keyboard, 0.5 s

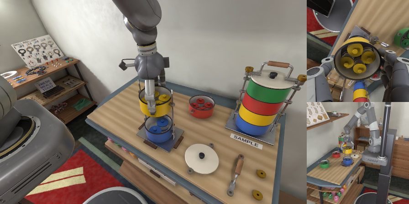R -32 334 460, 2 100 3, 11 -3 99, 122, tips 0 -74 176, 30 64 178, 0 72 177, -30 66 178. Base. Camera 582, -7 62 78, 99 11 0

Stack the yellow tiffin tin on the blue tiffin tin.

> a1 f83 x15
